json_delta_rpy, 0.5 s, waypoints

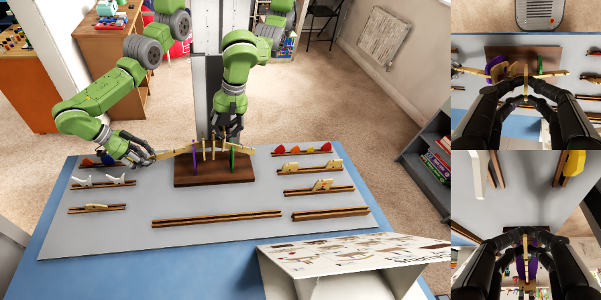R 456 -291 85, 0 65 -76, -100 0 0, 0, tips 18 -5 145, 18 4 145, -18 7 146, -18 -8 146. L 461 -39 203, 0 -10 -99, 1 99 -10, 0, tips 19 7 145, 18 -8 145, -18 -7 146, -18 8 145. Base. Camera 987 -115 698, -67 10 -74, 11 99 4

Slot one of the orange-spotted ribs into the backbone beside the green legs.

{"right": {"position": {"x": 0.0, "y": -0.2, "z": 0.0}, "rotation": {"roll": 0.0, "pitch": 0.0, "yaw": -0.1}, "thumb": {"thumb_x": 0.0, "thumb_y": 23.9, "thumb_z": -14.4}, "index": {"index_x": 0.0, "index_y": -33.4, "index_z": -24.3}, "middle": {"middle_x": 0.0, "middle_y": -37.2, "middle_z": -26.5}, "ring": {"ring_x": 0.0, "ring_y": 35.0, "ring_z": -24.0}}, "left": {"position": {"x": -0.5, "y": 0.1, "z": -15.5}, "rotation": {"roll": 0.1, "pitch": 0.0, "yaw": -0.1}, "thumb": {"thumb_x": -0.1, "thumb_y": -24.7, "thumb_z": -15.0}, "index": {"index_x": 0.0, "index_y": 35.1, "index_z": -24.0}, "middle": {"middle_x": 0.0, "middle_y": 35.4, "middle_z": -24.9}, "ring": {"ring_x": 0.0, "ring_y": -35.4, "ring_z": -24.0}}, "base": {"forward": 0.1, "left": 0.1, "turn_left": 0.0}}
